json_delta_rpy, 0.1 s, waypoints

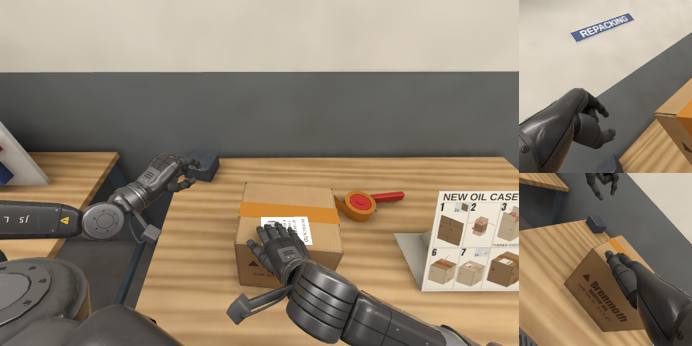R 273 118 980, 7 6 -100, 73 67 9, 27, tips 55 104 74, 26 143 97, 7 149 106, -17 145 98, -39 121 88. L 365 394 1067, 77 -6 -64, -64 4 -77, 12, tips 15 -29 125, 15 -69 127, 7 -43 74, -10 -40 66, -21 -39 59. Base. Head 29 43. Camera 62 42 1483, 64 35 -69, 48 -88 0

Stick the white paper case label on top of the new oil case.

{"right": {"position": {"x": 2.7, "y": -7.1, "z": 46.0}, "rotation": {"roll": -1.3, "pitch": 1.2, "yaw": 0.9}, "grip": 0.23, "thumb": {"thumb_x": 0.1, "thumb_y": 0.0, "thumb_z": 0.0}, "index": {"index_x": -0.1, "index_y": -0.1, "index_z": 0.6}, "middle": {"middle_x": 3.5, "middle_y": -8.5, "middle_z": 7.1}, "ring": {"ring_x": -0.1, "ring_y": 0.2, "ring_z": -0.1}, "little": {"little_x": -0.2, "little_y": 1.5, "little_z": -1.9}}, "left": {"position": {"x": 1.5, "y": 4.1, "z": 1.4}, "rotation": {"roll": 0.1, "pitch": -0.1, "yaw": 0.7}, "thumb": {"thumb_x": 0.7, "thumb_y": 0.1, "thumb_z": -0.1}, "index": {"index_x": -0.1, "index_y": 0.6, "index_z": -0.1}, "middle": {"middle_x": -0.1, "middle_y": 0.6, "middle_z": -0.5}, "ring": {"ring_x": 0.0, "ring_y": 0.8, "ring_z": -0.3}, "little": {"little_x": -0.2, "little_y": 0.0, "little_z": -0.4}}, "base": {"forward": -0.2, "left": 0.6, "turn_left": 0.0}, "head": {"pan": -0.1, "tilt": 0.0}}
